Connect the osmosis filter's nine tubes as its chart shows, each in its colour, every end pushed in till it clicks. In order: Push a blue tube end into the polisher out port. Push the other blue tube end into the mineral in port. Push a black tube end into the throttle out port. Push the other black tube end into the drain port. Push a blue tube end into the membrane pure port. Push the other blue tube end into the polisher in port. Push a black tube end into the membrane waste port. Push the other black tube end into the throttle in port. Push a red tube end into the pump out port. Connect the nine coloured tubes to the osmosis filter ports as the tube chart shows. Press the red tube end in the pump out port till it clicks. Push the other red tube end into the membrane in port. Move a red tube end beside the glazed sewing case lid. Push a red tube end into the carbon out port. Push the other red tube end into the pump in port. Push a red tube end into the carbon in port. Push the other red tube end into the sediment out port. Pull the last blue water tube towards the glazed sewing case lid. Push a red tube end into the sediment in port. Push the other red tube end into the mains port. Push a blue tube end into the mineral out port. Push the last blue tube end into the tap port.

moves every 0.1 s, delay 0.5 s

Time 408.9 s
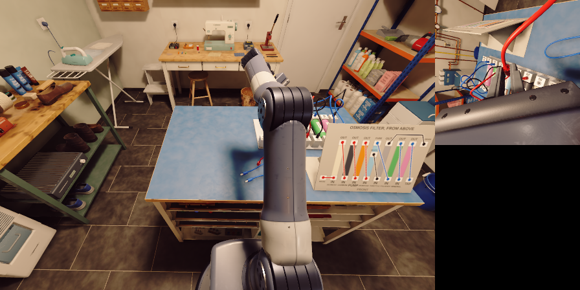C548 R575604392569566471430551450012e539557324

R510491498486489503500
R510491499486489502500
R509491498486489502500
R508491498487490503500
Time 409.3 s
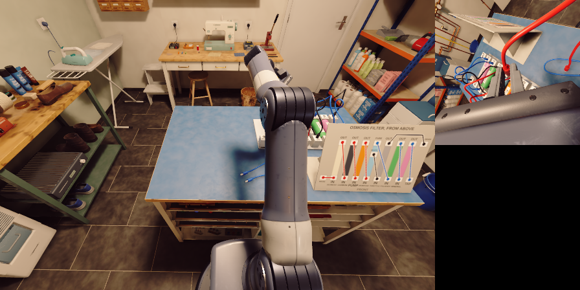C548 R579600392571563470439535428012e541557325

R507493498489492503500
R505495499492495501500
R503496498495497500500
R502498498497498501500
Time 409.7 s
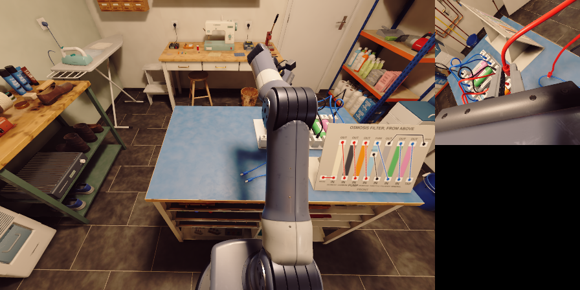C548 R583596391574560469452515413012e542557325

hold
hold
hold
hold
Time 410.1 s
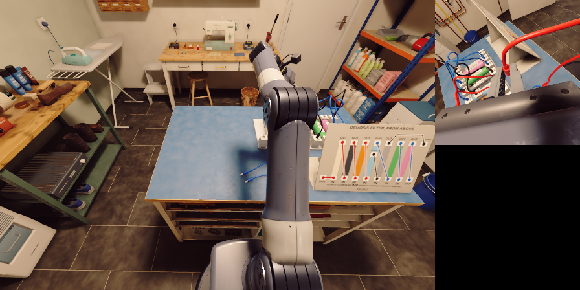C548 R586594391576557468461500408012e542558325

hold
hold
hold
hold
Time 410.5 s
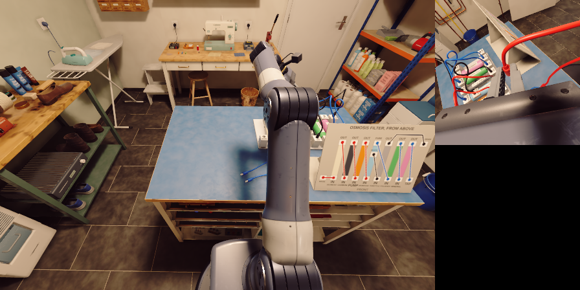C548 R586594391576557468462498407012e543558325

hold
hold
R497499502500499500500
R492498506500497500500
R486500511500494500500
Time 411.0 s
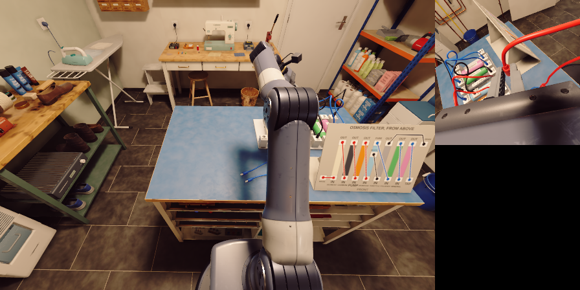C548 R586594391576557468462499407012e543558325

R481504514501492500500
R479512517501489500500
R480519518500488500500
R484527515500488500500
R488534511500488500500
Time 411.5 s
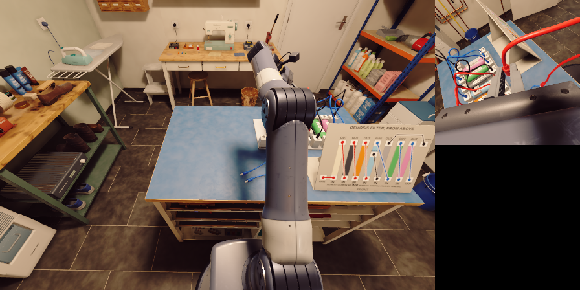C548 R584593393576557470465499406012e542558325

R493537507501489500500
R495538505501490500500
R497540503500490500500
R499539503500491501500
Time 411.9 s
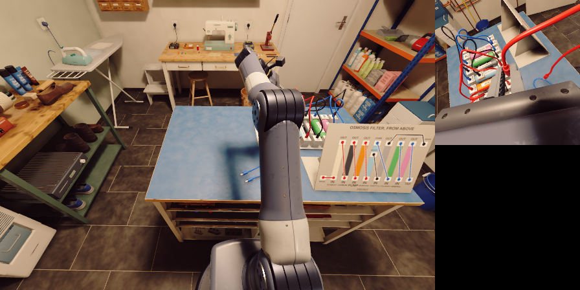C548 R575600401580557483480499402012e537559326

R500539504500492501500
R500539506500492500500
R499537510500493500500
R497533513501494501500
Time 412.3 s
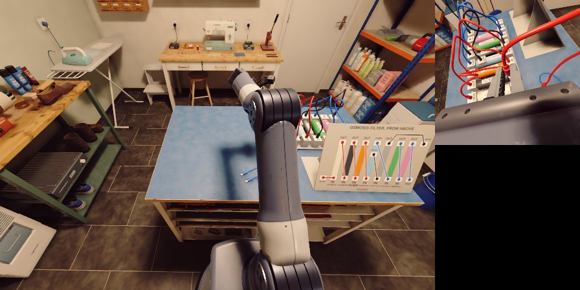C548 R571617404582557497497499400012e534559326

R497528514
R498522513500498500500
R499515509
R499509504500499500500
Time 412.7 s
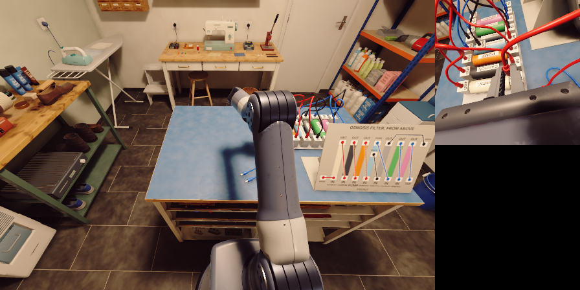C548 R571635407582557507509499400012e534561328

R500503501
hold
hold
hold
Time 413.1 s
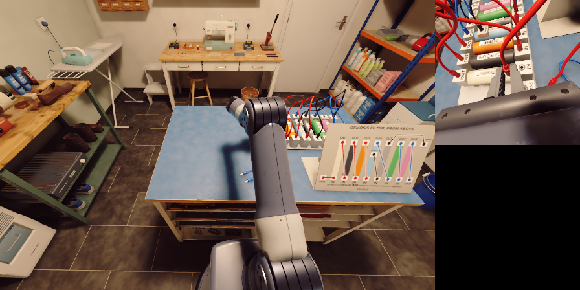C548 R570646413581557511513499401012e533569333

hold
hold
hold
hold
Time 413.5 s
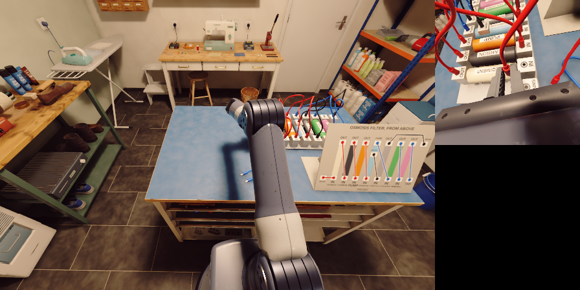C548 R569648414581557511514500401012e532571335

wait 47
R504500496
R507501492
R512501488
R515502486499500500500
R515503486
R511504488499500499500
R506504493
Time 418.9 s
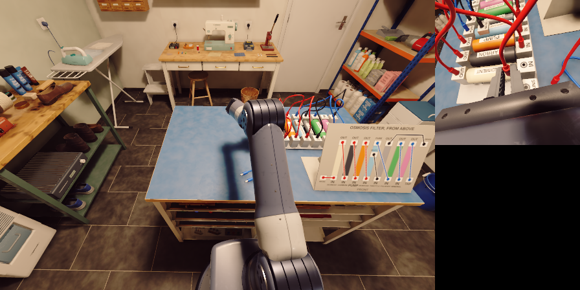C548 R570648413581557511514500401012e533571334

R503504497
hold
hold
hold
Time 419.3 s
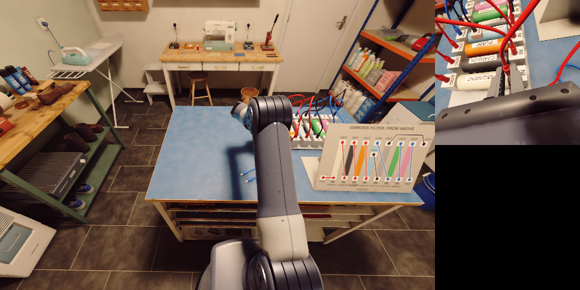C548 R575650408581557511514499401012e535567332

R500500499
R500503499
R500505499501499501500
R500505499
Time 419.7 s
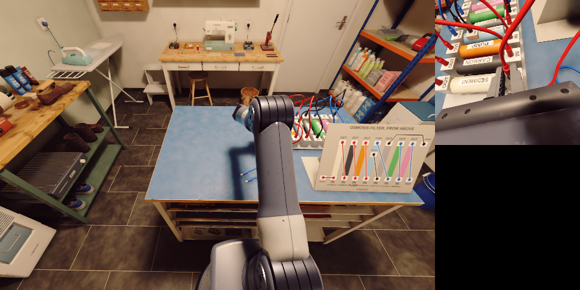C548 R577651406582557510514498401012e536567332

R500505499
R500507499
R500509500
R500508500
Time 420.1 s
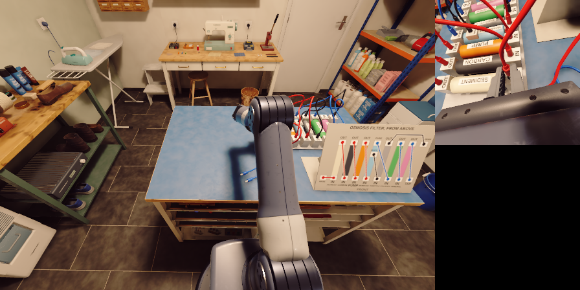C548 R577652406582557510514498401012e536567333

R500508500
R500509500
R500511500
R500511500
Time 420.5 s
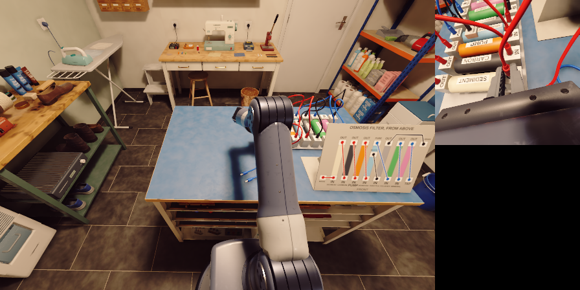C548 R577654406582557512515499401012e536568333

R500511500
R500514500499500502500
R501500500500500500500
R500500500499500502500
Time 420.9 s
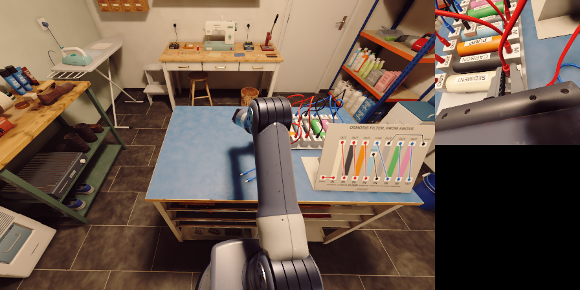C548 R577656407582556512515499401012e536569334

hold
hold
hold
hold
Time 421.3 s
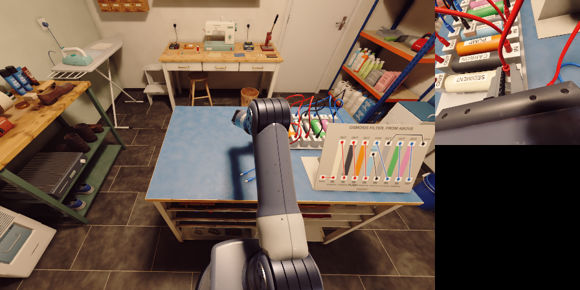C548 R577656407583555511514499401013e536570335

R500500500500499501512
hold
R500500499
R500499499500500501500
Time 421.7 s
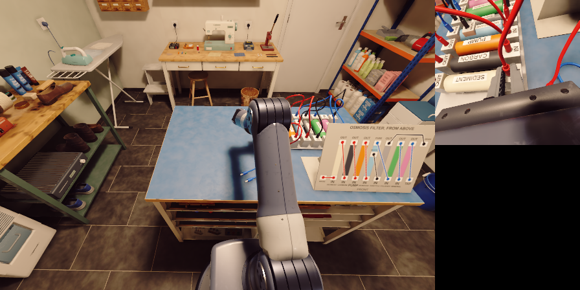C548 R577656406582556511514498401012e536570334

hold
R497497498
R492494497
R485488497
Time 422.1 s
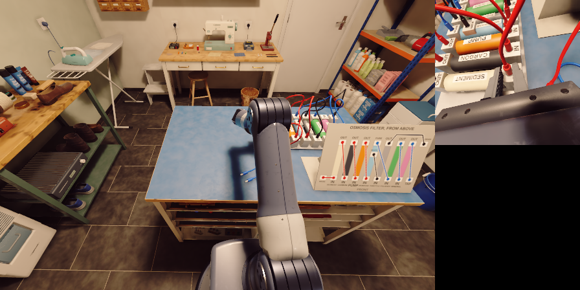C548 R577656407582557511515498401024e536570334

R477484497500498500500
R474483497500494500500
R477486497500490500500
R484491498500486500500
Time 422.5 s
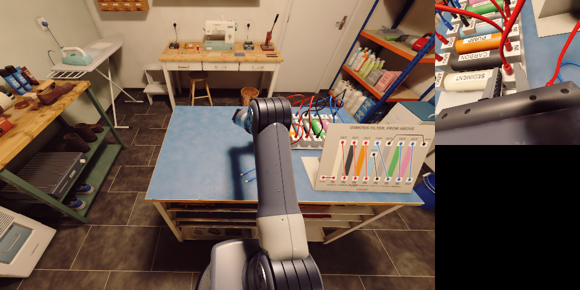C548 R576656406581557511515498401024e536569334

R490495500500484500500
R494497500500486500500
R496499500500491500500
R499500499500495500500
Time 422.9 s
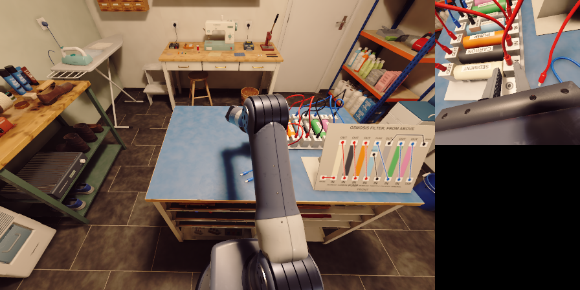C548 R567650405581557515519498402024e531565330

R500500499
hold
hold
hold
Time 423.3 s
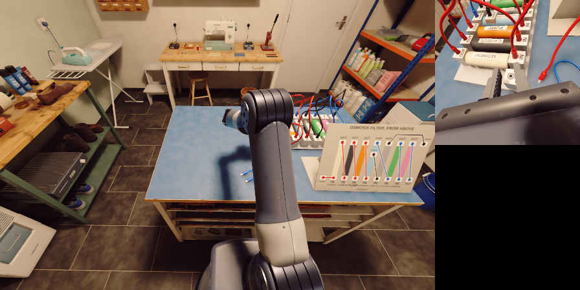C548 R562648405576557531539498408024e530558324

hold
hold
R502499500
hold
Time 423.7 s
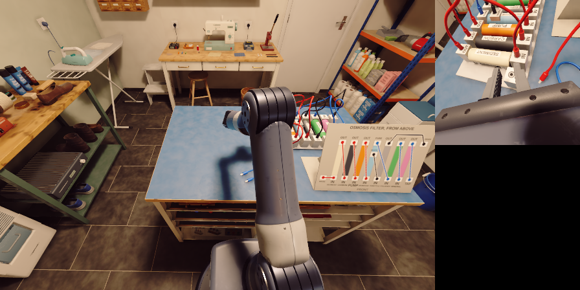C548 R561648406574557534543498410024e530557323

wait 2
R497497497501501502500
R492495495502502504500
R485492491502503508500
R480489487503504511500
R476486483504505514500
R476487480504506515500
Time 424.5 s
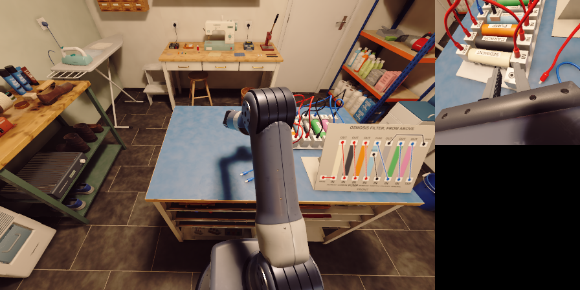C548 R562648406574557534543498410024e530557324

R481490477503506516500
R488496475503506516500
R498505476504506517500
R508514480504506517500
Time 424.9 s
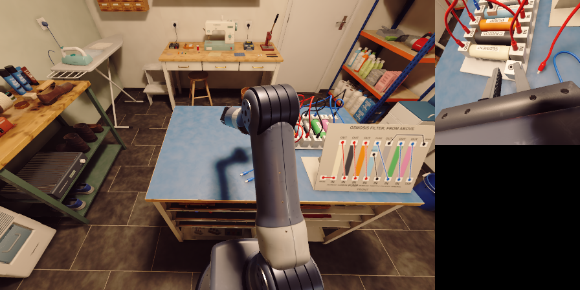C548 R555645402569564533539506408024e529553319

R517521485503506516500
R522527490503506515500
R525531494504506515500
R525532496503505513500
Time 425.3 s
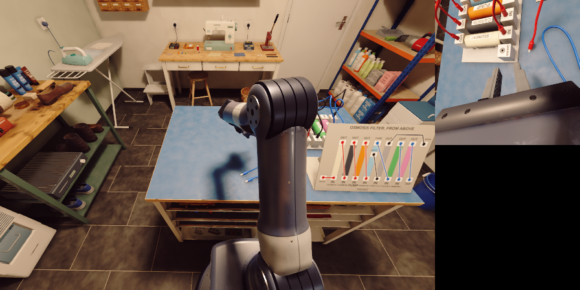C548 R547641393556577532528519406024e531545309

R523529498502504510500
R519524499502502507500
R512516500502501504500
R507509500
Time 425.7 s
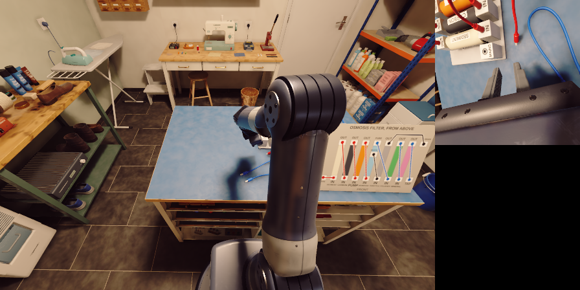C548 R553650387539587532513529405024e537542305

R503504499
hold
hold
hold
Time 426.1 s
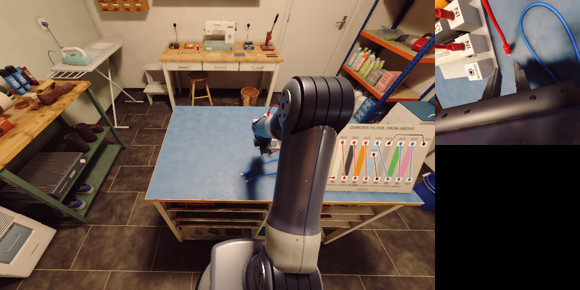C548 R562662386527591533502534406024e545545311

hold
hold
R500499500
hold
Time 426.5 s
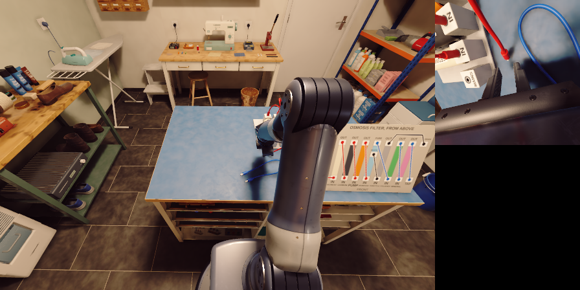C548 R564665386526591534501534406024e546546312

hold
R500500499
hold
R501500499
R505503500
R509507500500501500500
R513510501
R514510503
R512508503501500500500
R507505501
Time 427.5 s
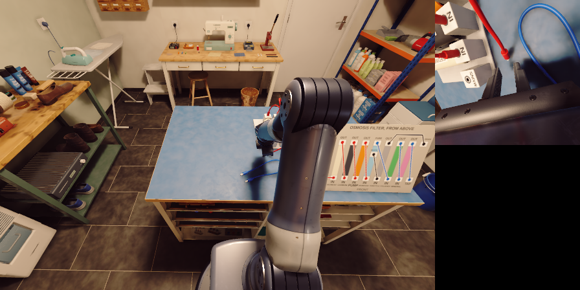C548 R564665386526591534501534406024e546546312

R504503500
hold
hold
R500499499500500500475
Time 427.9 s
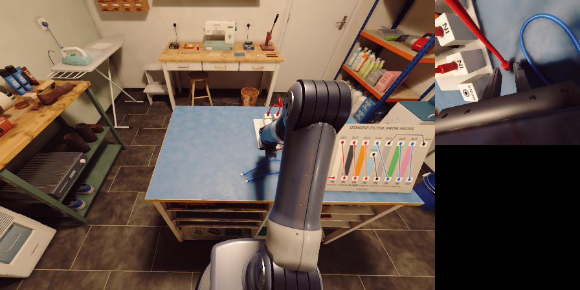C548 R569670387526591533500534406024e549549315

hold
hold
hold
hold
hold
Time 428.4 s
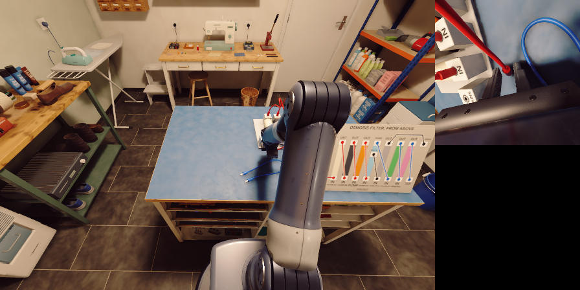C548 R571671388526590534500535406024e550550317

hold
hold
R500496499
R500492498500500499500
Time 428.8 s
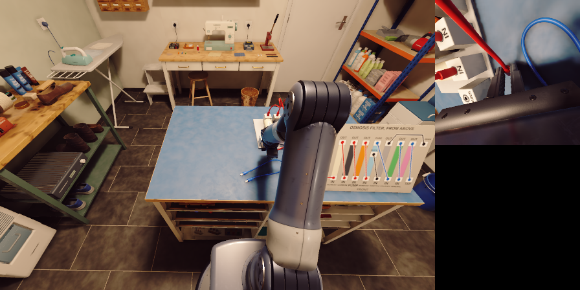C548 R571671388526590534500535406013e550550317

R499485497
R499478497499500498500
R499471497498500496500
R498468497496500495500
R498468497494499492500
R499470497493499489500
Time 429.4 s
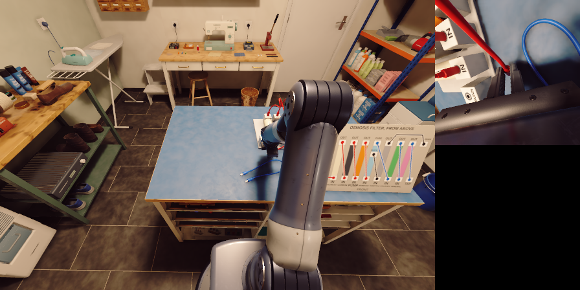C548 R571669387527590534501535406012e550549315

R500476499493500487500
R500482500492500486500
R500488501492499485500
R500491503492499485500
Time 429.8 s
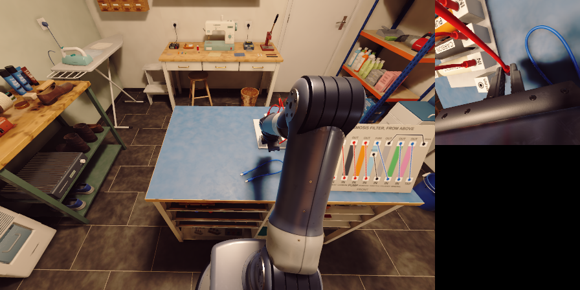C548 R570656386532590530503531405012e547544309

R499494505492500486500
R498498506493500487500
R498502506494499489500
R498506505495499491500
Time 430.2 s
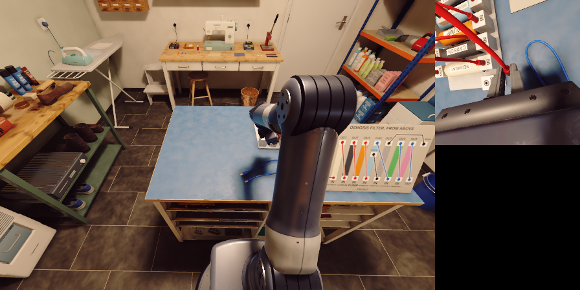C548 R570647386549585520509518402012e543543308

R499507503
R499506501499500498500
R500503500
hold
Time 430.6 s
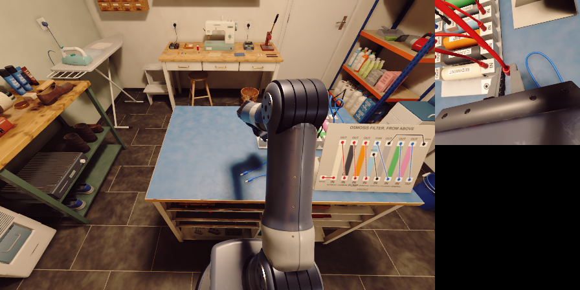C548 R569645389566574512513505401012e538548314

hold
hold
R499500505
R497501513
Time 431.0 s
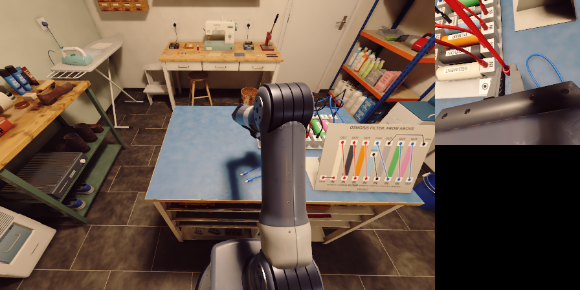C548 R568648390571570509513499401012e536552319

R495503521
R493503526
R493504527501500500500
R494504523
R497504514
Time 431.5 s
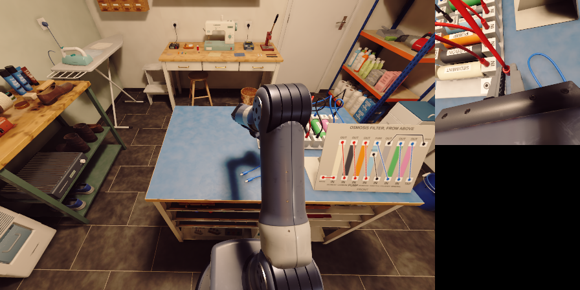C548 R568648392571570509513500401012e535553320

R499505506
R500503501
hold
hold
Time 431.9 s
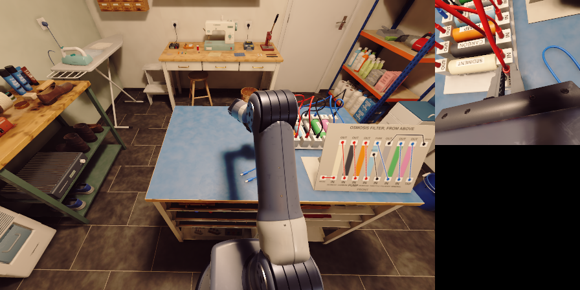C548 R565650403571570509513500401012e534560327

hold
R501500500
R500502501
R500504500
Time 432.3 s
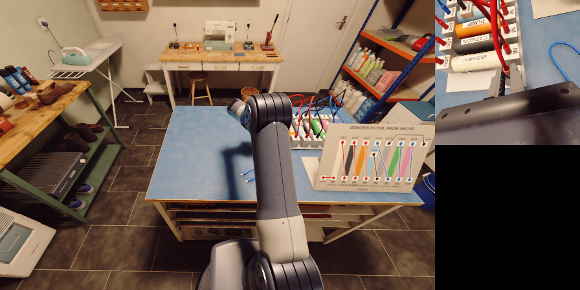C548 R564652406571570510513500401012e533564330

R500505499
R501505499
R501507499
R501507499500500500500
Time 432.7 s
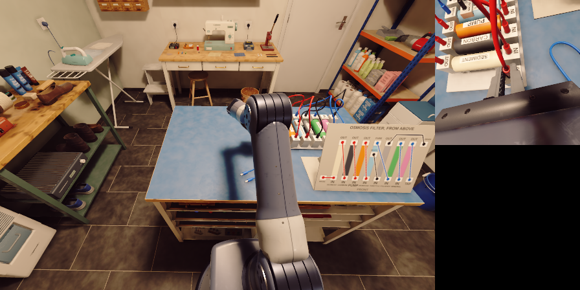C548 R564652406571570510513500401012e533564330

R501507499
R501508499
R501510499
R501512499
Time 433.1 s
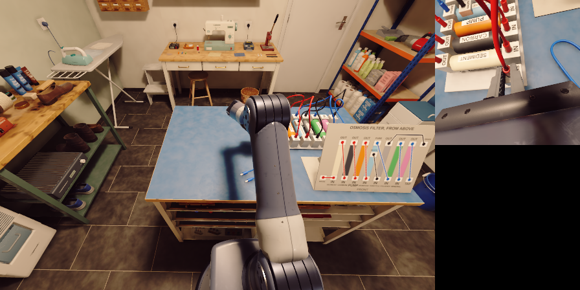C548 R564654407571570510513500401012e533566331

R501512499
R501512499
R501515499
R501500500500500501500
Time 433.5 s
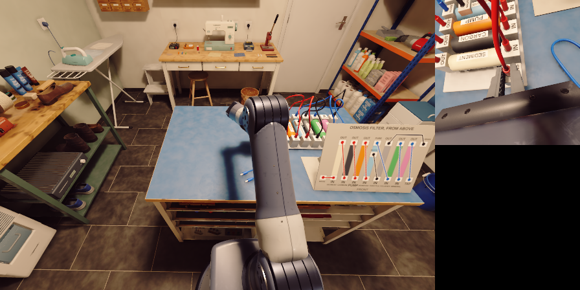C548 R564656407572569510513501401012e533567332

hold
hold
hold
hold
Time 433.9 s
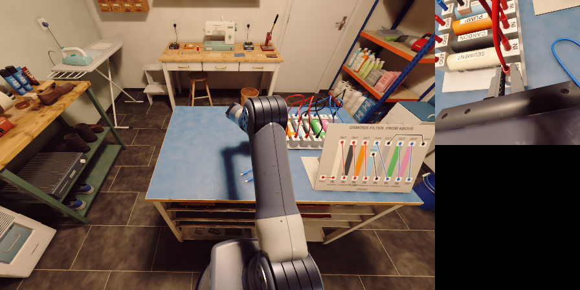C548 R564657407572568510513501401012e532567333

hold
R501501499500500501512
hold
R501500499
hold
R499498499
R496495498
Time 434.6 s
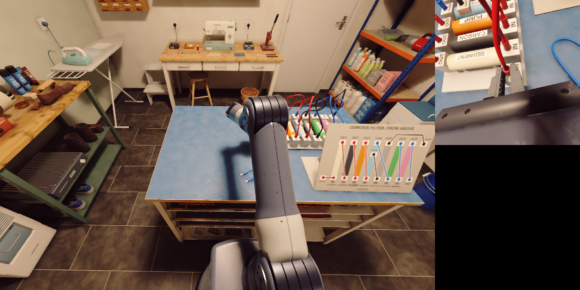C548 R564656407572569510513500401012e533567332

R491490497
R485485497
R481481497
R479478496
